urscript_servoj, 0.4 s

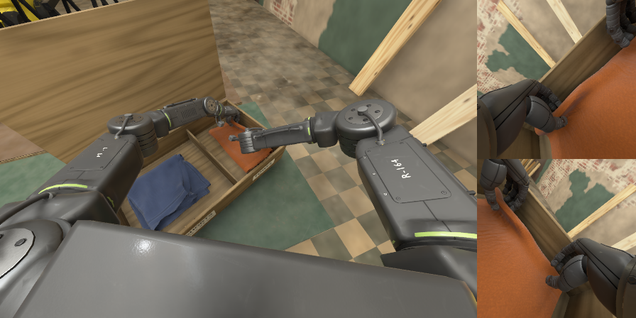R joints 84 5 -123 83 40 -76 124, 566 -16 73, 16 -7 -98, 91 -37 17, 18, tips 12 24 105, 18 55 106, 4 55 105, -11 55 102, -23 57 92. L joints 68 23 -91 48 111 -26 -39, 681 110 66, 12 -13 -98, -71 68 -18, 20, tips 13 -24 105, 17 -55 106, 2 -60 106, -11 -55 102, -23 -57 91. Torso joints 763. Base. Head 8 58. Camera 123 12 638, 52 7 -85, 14 -99 0
servoj([1.4676, 0.0918, -2.1506, 1.4562, 0.6950, -1.3235, 2.1628]) # right
rq_move(198) # right
set_thumb([0.012, 0.024, 0.105]) # right
set_index([0.018, 0.055, 0.106]) # right
set_middle([0.004, 0.055, 0.105]) # right
set_ring([-0.011, 0.055, 0.102]) # right
set_little([-0.023, 0.057, 0.092]) # right
servoj([1.1845, 0.3997, -1.5892, 0.8357, 1.9289, -0.4600, -0.6779]) # left
rq_move(190) # left
set_thumb([0.013, -0.024, 0.105]) # left
set_index([0.017, -0.055, 0.106]) # left
set_middle([0.002, -0.060, 0.106]) # left
set_ring([-0.011, -0.055, 0.102]) # left
set_little([-0.023, -0.057, 0.091]) # left
set_torso([0.763])
set_base([0.000, 0.000, 0.0000])
set_head([0.1386, 1.0105])

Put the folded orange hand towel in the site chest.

servoj([1.4714, 0.0927, -2.1519, 1.4599, 0.6975, -1.3238, 2.1638]) # right
rq_move(197) # right
set_thumb([0.012, 0.024, 0.104]) # right
servoj([1.1937, 0.3978, -1.5942, 0.8382, 1.9258, -0.4652, -0.6685]) # left
set_index([0.017, -0.054, 0.106]) # left
set_middle([0.003, -0.060, 0.106]) # left
set_base([0.000, 0.000, 0.0001])
